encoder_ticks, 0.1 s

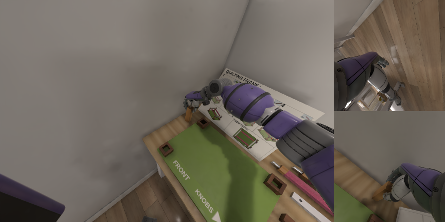R joints 90 21 -73 65 77 -51 -19, 619 -13 868, 0 -1 -100, 56 83 0, 28, tips 16 25 125, 24 69 125, 6 67 126, -10 40 66. L joints 15 27 -95 33 96 -33 76, -195 247 483, -65 -65 -40, 31 -70 64, 96, tips 15 12 123, 21 -106 124, 4 -106 125, -13 -107 122. Torso joints 444. Base. Head 13 47. Camera 159 18 1327, 66 15 -73, 22 -97 0
3073,2282,1214,2782,2925,1463,1834,28,16,25,125,24,69,125,6,67,126,-10,40,66,2222,2353,965,2426,3136,1676,2909,96,15,12,123,21,-106,124,4,-106,125,-13,-107,122,444,0,0,2048,2196,2586

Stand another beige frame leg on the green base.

3074,2282,1214,2782,2925,1463,1834,21,15,28,124,24,64,125,6,64,125,-10,40,66,2222,2353,965,2426,3136,1676,2908,96,15,12,123,21,-106,124,4,-106,125,-13,-107,122,444,0,0,2048,2196,2586
